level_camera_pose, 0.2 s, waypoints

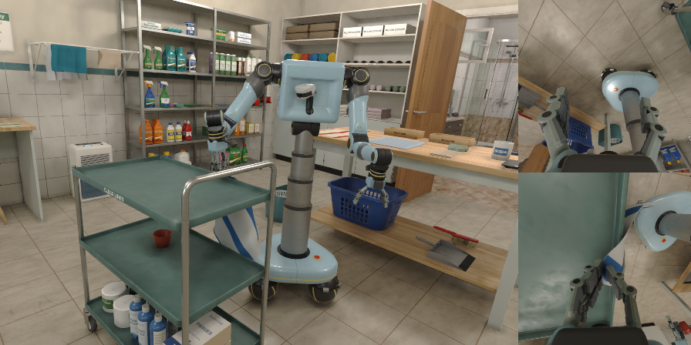R -137 380 1339, 15 99 5, 61 -13 78, 3. L 507 488 1342, 0 97 22, -100 0 0, 104. Camera 1233, 2 27 96, 100 -6 0
R466595585515599505561487578003 L627622585500597522400500500104

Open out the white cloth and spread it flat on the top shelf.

R462596580516598510561482577006 L627622585500597523400500500104
